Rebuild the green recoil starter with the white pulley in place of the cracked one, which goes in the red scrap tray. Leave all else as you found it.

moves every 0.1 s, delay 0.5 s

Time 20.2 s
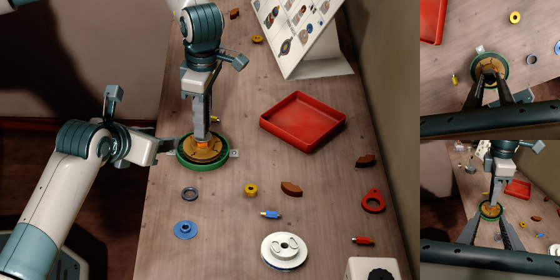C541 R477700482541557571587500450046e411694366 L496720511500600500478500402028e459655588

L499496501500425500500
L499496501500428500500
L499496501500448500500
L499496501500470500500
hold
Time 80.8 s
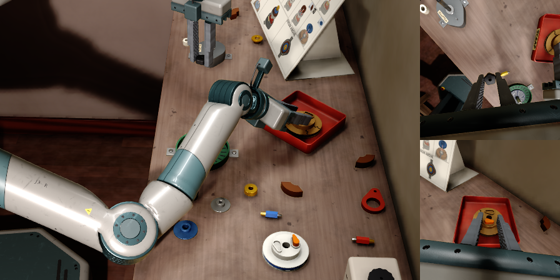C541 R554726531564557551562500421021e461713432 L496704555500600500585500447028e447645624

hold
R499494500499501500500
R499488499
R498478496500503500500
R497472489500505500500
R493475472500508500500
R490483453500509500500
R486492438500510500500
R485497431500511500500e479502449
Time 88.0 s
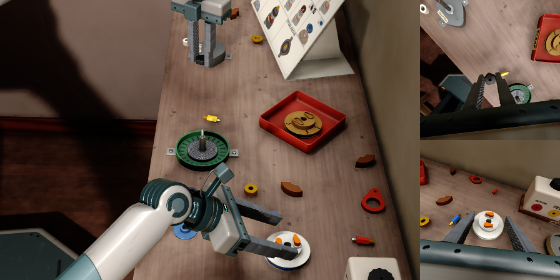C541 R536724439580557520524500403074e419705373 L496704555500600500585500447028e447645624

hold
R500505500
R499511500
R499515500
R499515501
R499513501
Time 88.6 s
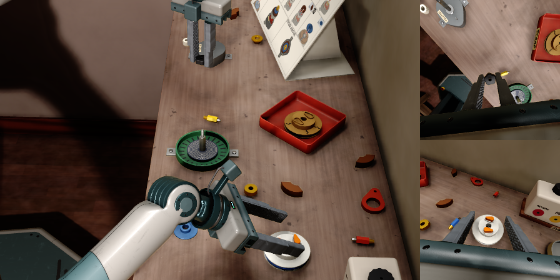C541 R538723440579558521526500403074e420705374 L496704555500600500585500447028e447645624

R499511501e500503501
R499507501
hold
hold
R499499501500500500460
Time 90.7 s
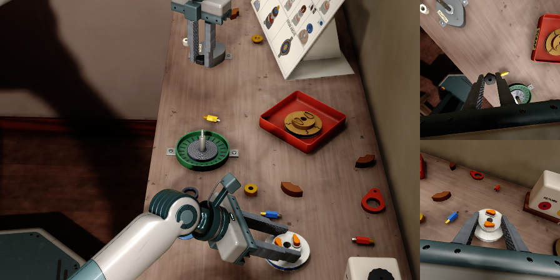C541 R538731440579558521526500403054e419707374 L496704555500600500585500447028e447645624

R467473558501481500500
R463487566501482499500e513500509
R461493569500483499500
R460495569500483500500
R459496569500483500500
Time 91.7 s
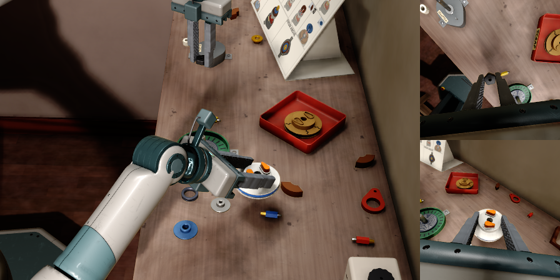C541 R521708471564558551562500422054e427700377 L496704555500600500585500447028e447645624

R466501557500485500500
R474508541500487500500
R483513526500490500500
R491512512
hold
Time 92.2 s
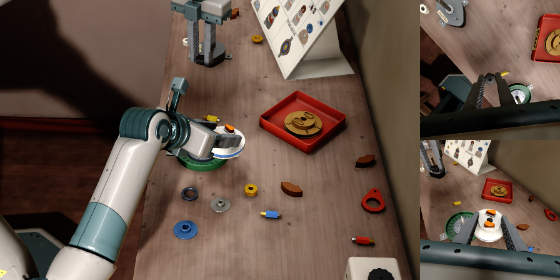C541 R505707499551558564578500437054e438703387 L496704555500600500585500447028e447645624

hold
hold
hold
R498504501
R498509501
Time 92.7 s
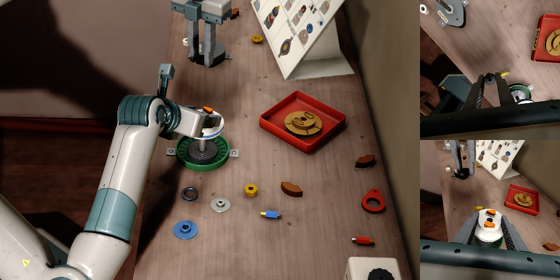C541 R497711512541558571587500450054e441707392 L496704555500600500585500447028e447645624

R498514501
R498515501500499500500
R499516501
R499517501
R499519501
R499521500
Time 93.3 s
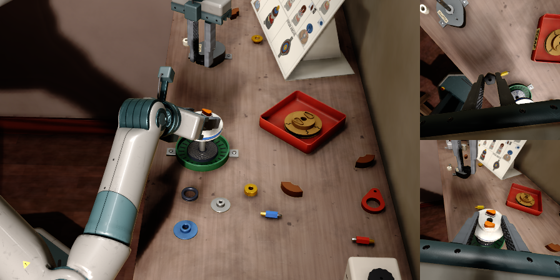C541 R497712512541557571587500450054e441707392 L496704555500600500585500447028e447645624

R499521501
R499518500
R499514500
R499511500
R499506501
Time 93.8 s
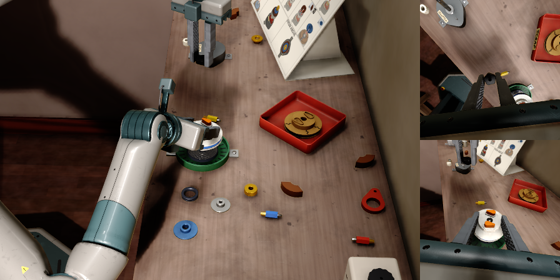C541 R497719512540558571587500451054e439711392 L496704555500600500585500447028e447645624

hold
hold
R498499501500500500514
hold
R499498501
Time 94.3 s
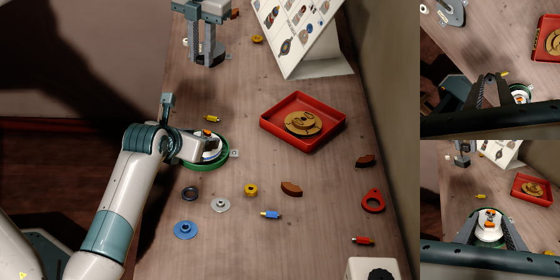C541 R497727512540558571587500451054e436715391 L496704555500600500585500447028e447645624

hold
hold
hold
R499490500
R499480500e506488499
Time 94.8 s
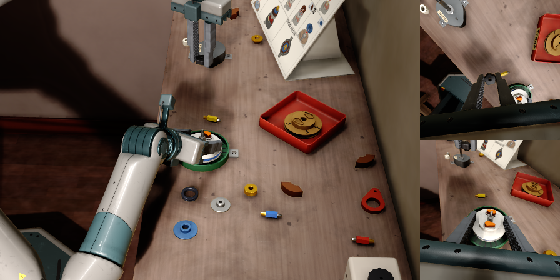C541 R497728512540557571587500451068e436716391 L496704555500600500585500447028e447645624

R500464498
R501455492500500500478
R506463474
R511478454
R515493438
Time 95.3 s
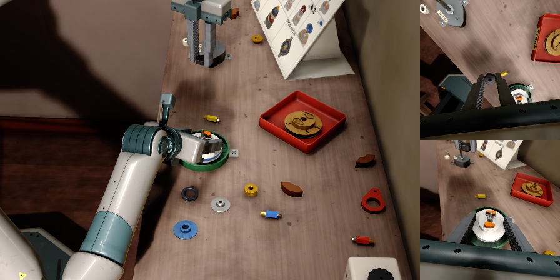C541 R497726512540557571587500451068e436715391 L496704555500600500585500447028e447645624

R516500431
R517504430
R517508432
R514519442
R511530455499501500500
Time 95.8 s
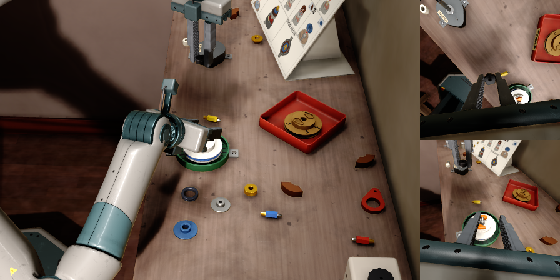C541 R499714503540557571587500451046e436707387 L496704555500600500585500447028e447645624

R506534473
R503530487
R500519496
hold
hold
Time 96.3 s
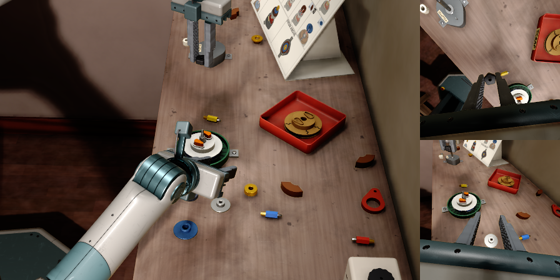C541 R506719475540557572587501451046e418702372 L496704555500600500585500447028e447645624

hold
hold
R498503502
R497507502
R497510503
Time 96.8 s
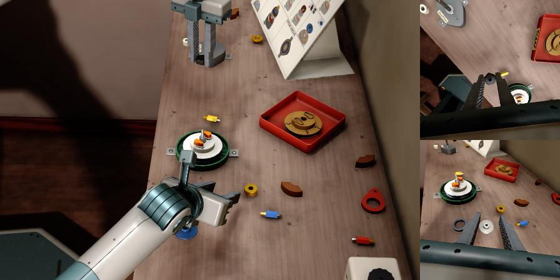C541 R507727471540558571587500450046e415704370 L496704555500600500585500447028e447645624

R497511503e499503500
R497511503e499503500
R496511503500500499500e498503500
hold
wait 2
R499499501500500500460
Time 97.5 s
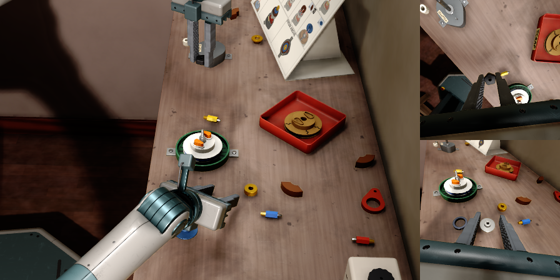C541 R507730472541558571587500450046e414705370 L496704555500600500585500447028e447645624

R499499501500500500460
R499499501500500500463
hold
hold
hold
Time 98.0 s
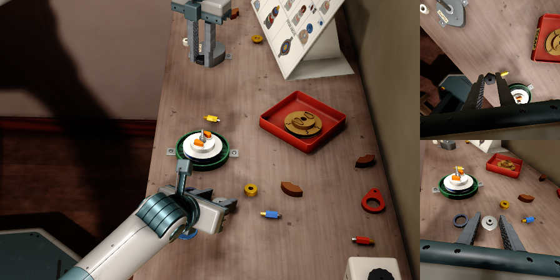C541 R506733472541557571587500450046e414705370 L496704555500600500585500447028e447645624

R499490501
R499480501
R499464501
R498453503
R496447514
R492450529
R488463547
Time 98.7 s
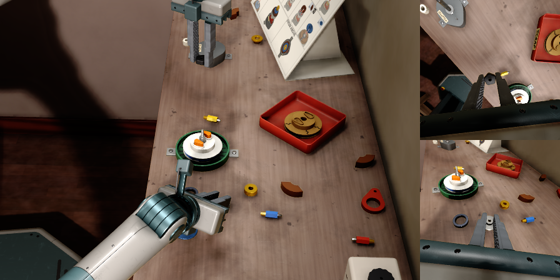C541 R506732472541557571587500450016e414705370 L496704555500600500585500447028e447645624

R485477560
R483488568501499500500
R483493569e542511538
R483496566e540512540
R485499558e536509539
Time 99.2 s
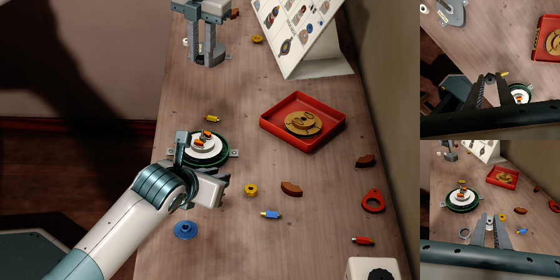C541 R505717476541557571587500450016e418701371 L496704555500600500585500447028e447645624

R488505543
R492511527
R495510513
hold
hold
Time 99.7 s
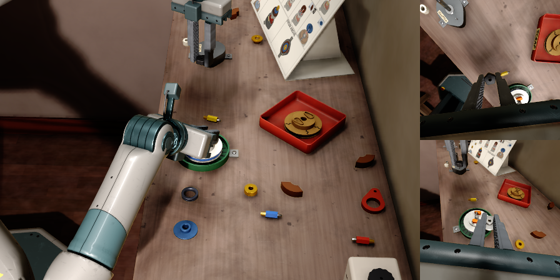C541 R500711501540557571587500451016e434704384 L496704555500600500585500447028e447645624

hold
R499499501
hold
R499501501
R500503500499501500500
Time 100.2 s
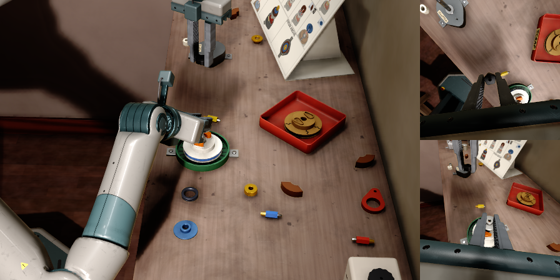C541 R497714512540557572587500451016e440707391 L496704555500600500585500447028e447645624

R500506500
R500507500
R499508501
R499509501
R498510501
R498511500
R499509500
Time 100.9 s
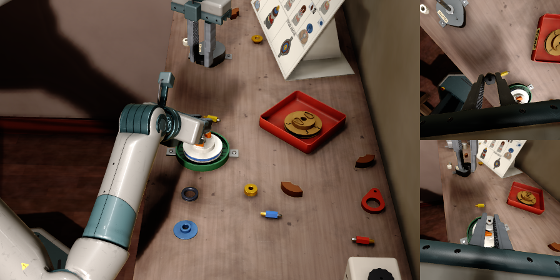C541 R497715512541557571587500450016e440708392 L496704555500600500585500447028e447645624

hold
hold
hold
hold
R499499501500500500524
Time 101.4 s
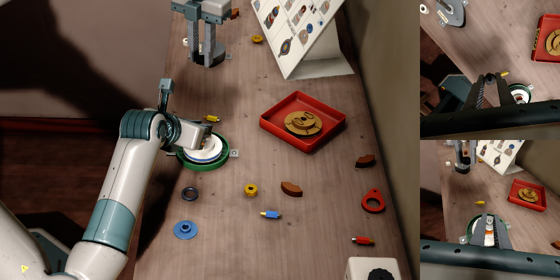C541 R497719512541558571587500450016e439710392 L496704555500600500585500447028e447645624

hold
hold
hold
hold
R499491500
R498483499
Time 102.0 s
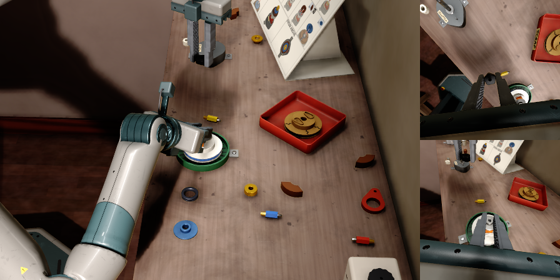C541 R497721512541557571587500450040e438711391 L496704555500600500585500447028e447645624

R493474491
R488471480 L499499499
R480472466 L499500492499497500500
R473475455 L498501482500493500500
R469478448 L499503467500487500500
R468481446e448471451 L499504454500483500500
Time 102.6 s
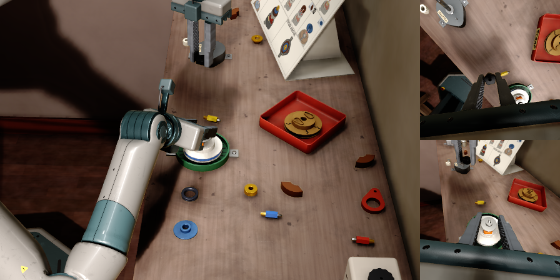C541 R497718512541557571587500450040e439710391 L496704555500600500585500447028e447645624

R470483449500499500500 L500505443500479500500
R473484455 L500506437500476500500
R478487465 L499507435499475500500
R484490474 L499508435499475500500
R490494486 L500512440499475499500
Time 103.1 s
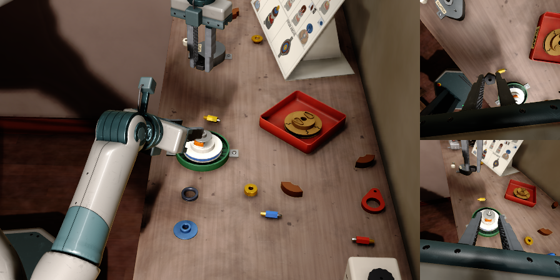C541 R488708497541557571586500450040e430702380 L496705549500600500589500455028e449645621

L500516448499476499500
R497498499 L500520464499480499500
L499520480499485500500
L499515492500491500500
L498508498500495500500
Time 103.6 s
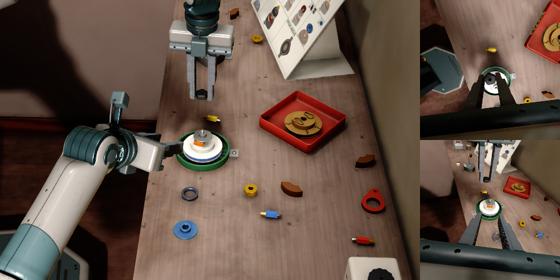C541 R479702480541557571587500450040e409690364 L496709521499600500599501490028e455644595

hold
hold
hold
hold
hold
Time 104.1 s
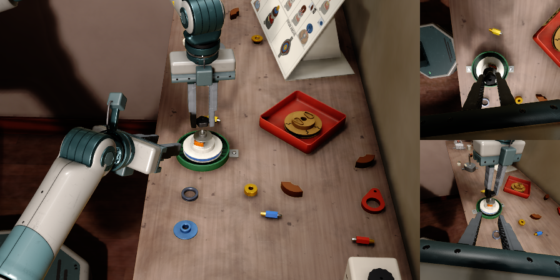C541 R478702480541557571587500451040e408690364 L496716511500600500600500510028e457647587

hold
L499498502
R499499501
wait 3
L499503500
L499506500
L499508500
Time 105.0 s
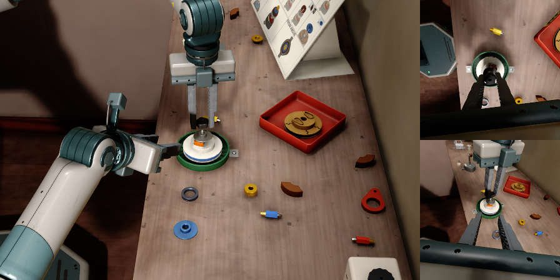C541 R478702480541557571587500451040e408690364 L496716511500600500599500511028e457647587

L499507501
L499506501
L499505501
hold
hold
hold
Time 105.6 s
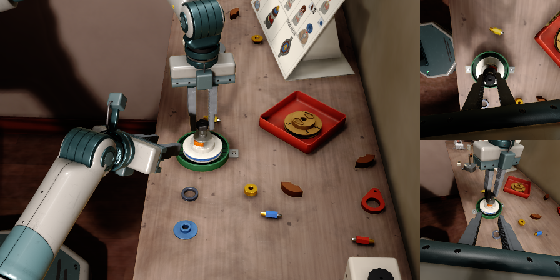C541 R478702480541557571587500451040e408690364 L496718511500600500599500511028e457648587

L499501501500523500500
L499501501500546500500
L499501501500565500500
L499501501499572500500
L499501501499575500500
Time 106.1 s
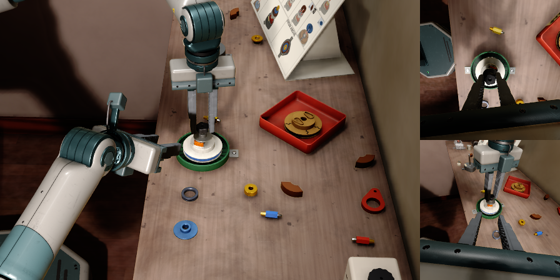C541 R478702480541557571587500451040e408690364 L496719511500600500599500511028e458649587

L499501501499575500500
L499501501499576500500
L499501501499575500500
L499501501499576500500
L499501501499575500500
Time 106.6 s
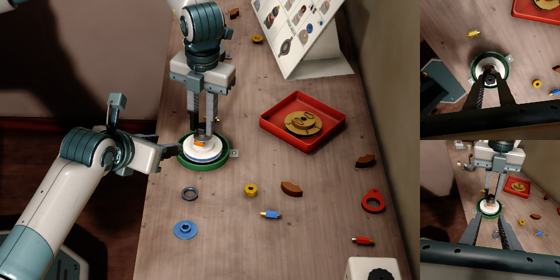C541 R478702480541557571587500451040e408690364 L496719511500600500578500438028e458652587

L499501501499576500500
L499501501499576500500
L499501501499576500500
L499501501500575500500
L499501501500575500500
